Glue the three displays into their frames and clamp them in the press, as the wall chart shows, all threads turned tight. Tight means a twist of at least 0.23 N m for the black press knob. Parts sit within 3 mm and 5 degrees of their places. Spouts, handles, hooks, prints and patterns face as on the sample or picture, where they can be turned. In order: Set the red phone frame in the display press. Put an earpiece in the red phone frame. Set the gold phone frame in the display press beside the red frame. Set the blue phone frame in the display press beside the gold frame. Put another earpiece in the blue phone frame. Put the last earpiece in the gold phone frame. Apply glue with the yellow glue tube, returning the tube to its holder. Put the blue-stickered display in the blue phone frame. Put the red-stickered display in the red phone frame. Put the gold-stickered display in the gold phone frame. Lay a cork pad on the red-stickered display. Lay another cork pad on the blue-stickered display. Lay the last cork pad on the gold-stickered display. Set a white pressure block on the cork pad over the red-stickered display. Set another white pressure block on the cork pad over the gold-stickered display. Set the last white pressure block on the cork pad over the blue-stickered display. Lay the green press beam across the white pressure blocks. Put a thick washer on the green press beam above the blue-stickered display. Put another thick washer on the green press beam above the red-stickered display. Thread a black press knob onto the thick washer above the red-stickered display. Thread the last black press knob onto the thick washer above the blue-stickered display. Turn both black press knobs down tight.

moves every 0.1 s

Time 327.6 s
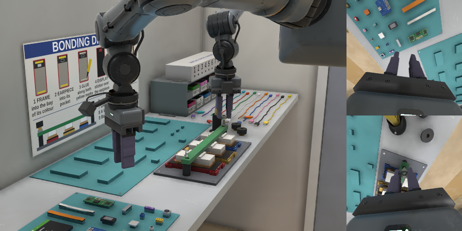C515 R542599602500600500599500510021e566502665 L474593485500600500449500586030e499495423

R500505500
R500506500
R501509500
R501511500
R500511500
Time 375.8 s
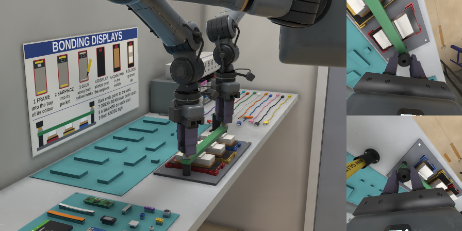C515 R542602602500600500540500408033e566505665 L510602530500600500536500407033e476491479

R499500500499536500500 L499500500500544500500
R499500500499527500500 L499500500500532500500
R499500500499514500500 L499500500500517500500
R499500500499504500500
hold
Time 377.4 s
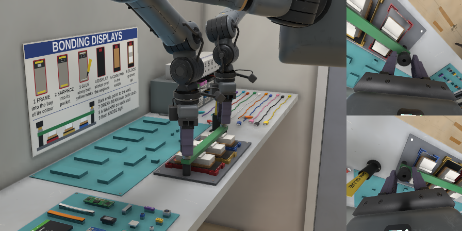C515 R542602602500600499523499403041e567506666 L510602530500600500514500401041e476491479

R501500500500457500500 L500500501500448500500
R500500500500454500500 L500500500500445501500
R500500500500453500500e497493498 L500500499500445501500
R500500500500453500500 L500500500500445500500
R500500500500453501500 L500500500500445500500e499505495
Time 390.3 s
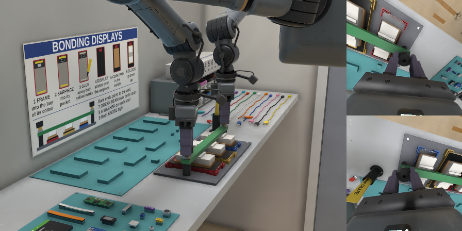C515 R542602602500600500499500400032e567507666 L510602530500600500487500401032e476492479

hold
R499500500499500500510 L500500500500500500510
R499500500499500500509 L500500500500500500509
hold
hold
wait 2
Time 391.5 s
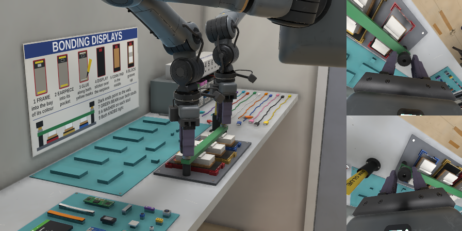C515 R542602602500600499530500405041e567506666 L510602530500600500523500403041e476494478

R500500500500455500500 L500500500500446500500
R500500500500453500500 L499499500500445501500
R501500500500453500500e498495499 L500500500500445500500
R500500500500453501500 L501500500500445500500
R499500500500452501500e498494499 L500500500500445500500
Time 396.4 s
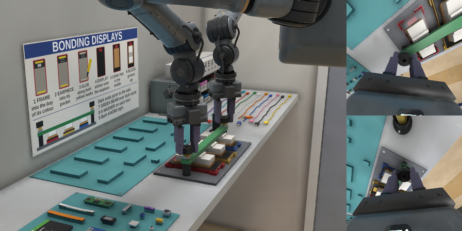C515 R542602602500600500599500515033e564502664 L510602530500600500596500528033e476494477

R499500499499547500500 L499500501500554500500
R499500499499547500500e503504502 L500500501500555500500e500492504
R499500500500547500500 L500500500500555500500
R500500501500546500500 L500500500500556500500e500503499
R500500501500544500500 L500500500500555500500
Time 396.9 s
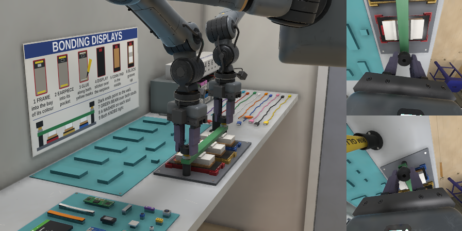C515 R542602602499600499576500435032e566505665 L510602530500600500573500431034e476493478

R500500501500538499500 L500500500500545500500
R500500500500529499490 L499500500500533500500
R500500500500517500500e500500500 L500500501500520500500
hold
hold
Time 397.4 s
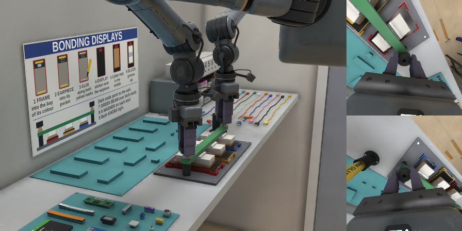C515 R542602602500600500543500410032e566506665 L510602530500600500532500405033e476492479

R500500500
hold
hold
R500500500500505500500 L500500500500506500500
R500500500500510500500 L500500500500511500500
R500500500500512500500 L500500500500513500500
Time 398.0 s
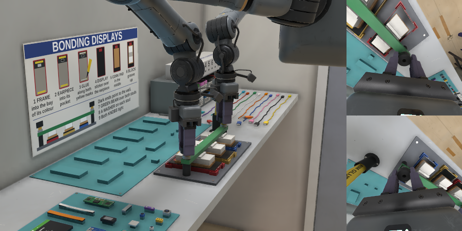C515 R542602602499600500535500406033e566506665 L510602530500600500522500403033e476492479

R500500500500513500500 L500500500500512500500
L500500500500508500500
hold
R501500500500503499500
hold
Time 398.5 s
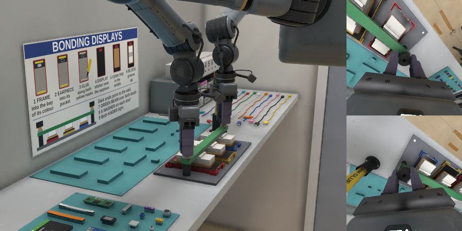C515 R542602602500600500527500404032e566506665 L510602530500600500514500401033e476492479

hold
R501500500500502500510 L501500500500501500510
R501500500500502500509 L501500500500501500509
hold
hold
L500500500
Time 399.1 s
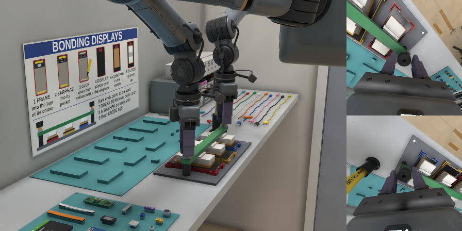C515 R542602602500600500526500403041e566506665 L510602530500600500513500401043e476492479

hold
R500497500e499493501 L499497500
R500491500 L500491500
R500480503500500500519 L499481498500500500519
R502469506e509467506 L497470494
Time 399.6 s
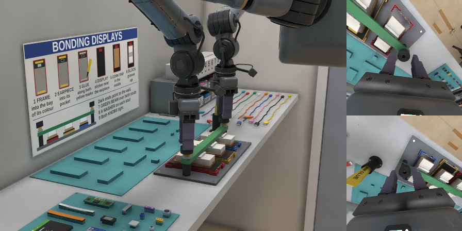C515 R542596603500600500525500403041e567502666 L509596529500600500513500401042e476488478

R506463512e516456507 L495462489
R508459519e528458510 L491459482
R510462521e536469513 L491462478
R509469519e534473510 L492468480
R507478516e526478505 L493478485
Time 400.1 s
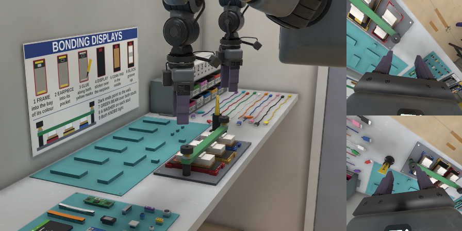C515 R547576613499600500526500403060e582482671 L505576520500600500513500401061e483475458

R505488511e517488503 L495489489
R503496506e509497503 L498496493
Re502500501
R500500501 L499500500
hold
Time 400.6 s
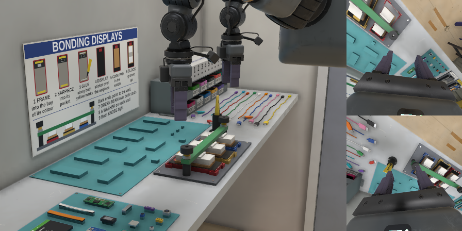C515 R548574615500600500526500403060e587479672 L504574517500600500513500401061e485474453

R500500500
hold
hold
hold
hold
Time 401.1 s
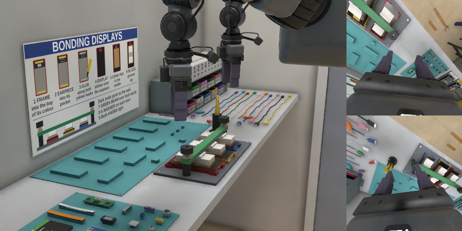C515 R548574615500600500526500403060e587479672 L504574517500600500513500401061e485474453

hold
hold
hold
hold
hold
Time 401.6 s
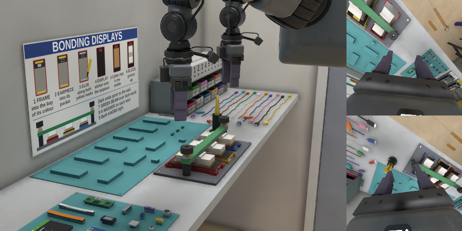C515 R548574615500600500525500403060e587479672 L504574517500600500513500401061e485474453

done
